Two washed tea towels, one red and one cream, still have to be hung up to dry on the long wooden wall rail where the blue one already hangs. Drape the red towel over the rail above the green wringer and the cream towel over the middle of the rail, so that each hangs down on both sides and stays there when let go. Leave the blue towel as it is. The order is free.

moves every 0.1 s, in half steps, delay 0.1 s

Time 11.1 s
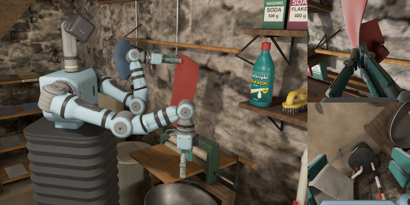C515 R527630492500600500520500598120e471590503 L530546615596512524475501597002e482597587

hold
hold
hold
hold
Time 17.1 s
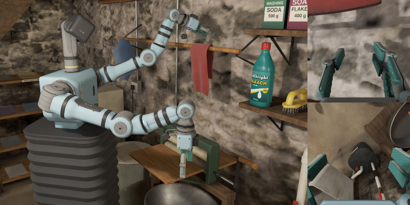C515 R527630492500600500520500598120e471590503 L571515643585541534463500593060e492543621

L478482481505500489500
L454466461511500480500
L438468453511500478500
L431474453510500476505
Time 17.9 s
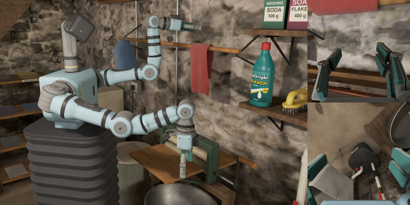C515 R527630492500600500520500598120e471590503 L548507629593510536464498593072e495560609

L407516499507496475500
L408530517504488481500
L419542544500480490500
L430550565497474499500
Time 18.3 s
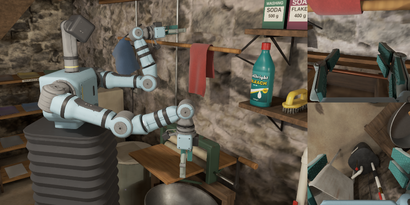C515 R527630492500600500520500598120e471590503 L529511630592492539460500592078e494571602

L440560578495470506500
L448568580494468509500
L460578579494466512500
L469586575496466515500
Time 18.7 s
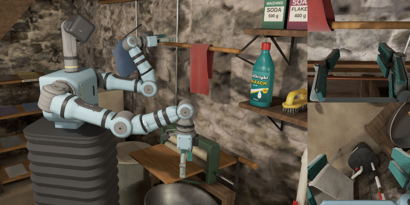C515 R527630492500600500520500598120e471590503 L517524645582495556444500583078e495579606

L482590568495468518500
L489596566498468521500
L501596562500472522500
L510598561501474523500
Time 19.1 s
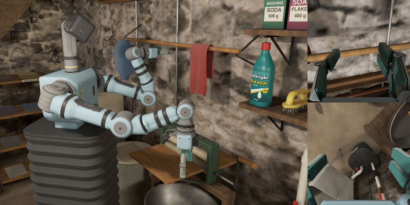C515 R527630492500600500520500598120e471590503 L514542658569504573428494569078e492595619

L520594561501478526500
L527592561502482528500
L531592563502484528500
L533590562499486527500
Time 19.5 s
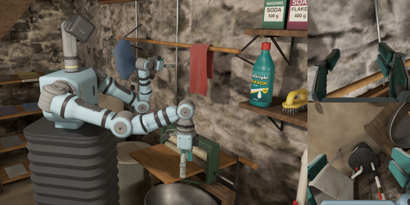C515 R527630492500600500520500598120e471590503 L519561671556513582421479557078e482610638

L533588565495490528500
L531588566493492529500
L526586567489494530500
L520586569486496529500
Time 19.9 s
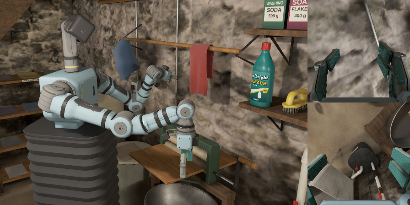C515 R527630492500600500520500598120e471590503 L526580685545524586421465551078e471614656

L514586570482498530500
L509586569479498529500
L503586571476498529500
L497586570472498526500
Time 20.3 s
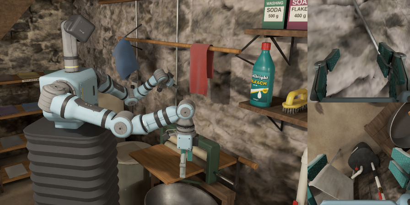C515 R527630492500600500520500598120e471590503 L529598699536543583428456554078e464609669

L488586571469498526500
L482586568468500524500
L473586567467500523500
L468584563468500520500
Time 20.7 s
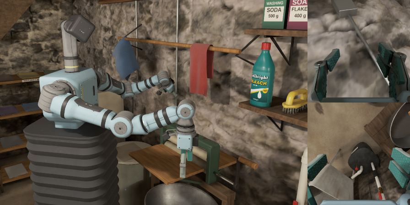C515 R527630492500600500520500598120e471590503 L527616714525564573435455562078e458601678

L461582560465500517500
L455580558464500515500
L446578556463500513500
L439578552464500510500
